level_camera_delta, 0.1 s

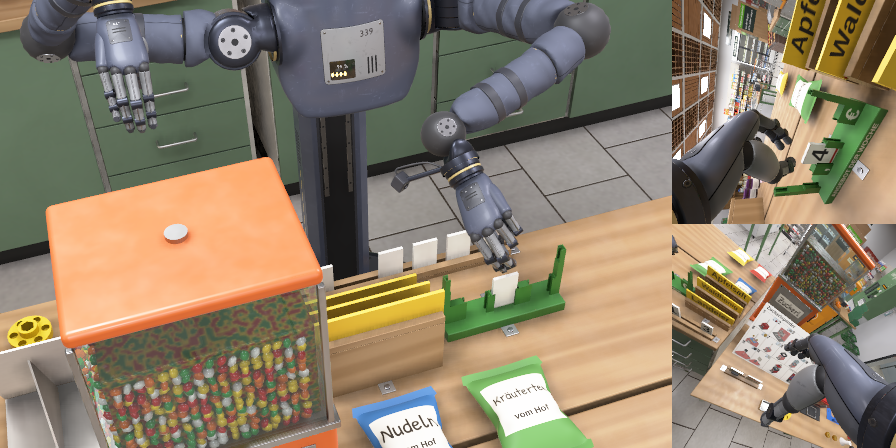R -332 773 1166, 0 100 0, 27 0 -96, 96, tips 15 -12 123, 21 106 124, 4 106 125, -13 107 122, -28 104 102. L 230 1010 1038, 55 82 -15, 3 16 99, 19, tips 15 -31 124, 24 -65 125, 6 -64 125, -10 -40 65, -21 -39 59. Base. Camera 2041, -3 67 75, 100 4 0

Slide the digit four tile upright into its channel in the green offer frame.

R500500500 L500504499504486508503t500503500i500500499m500499500r500500501l500500501 B500500500
